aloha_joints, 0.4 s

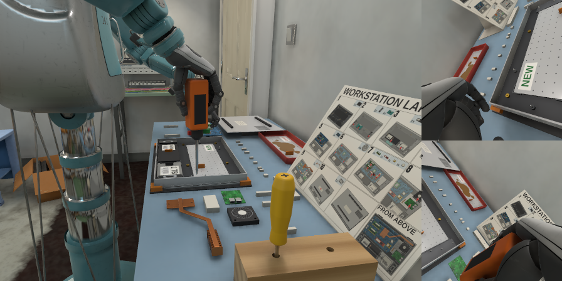R joints 11 85 -39 139 32 -49 55, 337 -295 227, 2 0 -100, 97 26 2, 36, tips 15 19 124, 20 70 125, 4 70 125. L joints 35 43 -69 98 30 -44 26, 424 167 60, -1 6 -100, -82 57 4, 28, tips 16 -17 107, 16 -77 108, 6 -43 74. Torso joints 466. Base. Camera 261 -908 348, 16 94 -30, 99 -17 0
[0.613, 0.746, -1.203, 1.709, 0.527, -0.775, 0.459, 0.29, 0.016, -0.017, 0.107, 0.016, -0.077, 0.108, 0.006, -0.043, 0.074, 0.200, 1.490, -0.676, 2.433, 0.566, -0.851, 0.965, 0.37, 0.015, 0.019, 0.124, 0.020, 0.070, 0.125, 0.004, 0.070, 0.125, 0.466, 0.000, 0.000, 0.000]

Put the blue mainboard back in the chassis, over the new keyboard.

[0.520, 0.865, -1.086, 1.661, 0.445, -0.709, 0.688, 0.30, 0.016, -0.017, 0.107, 0.016, -0.077, 0.108, 0.006, -0.044, 0.074, 0.201, 1.492, -0.675, 2.436, 0.567, -0.854, 0.965, 0.22, 0.015, 0.048, 0.116, 0.020, 0.051, 0.120, 0.004, 0.059, 0.121, 0.466, 0.000, 0.000, 0.000]
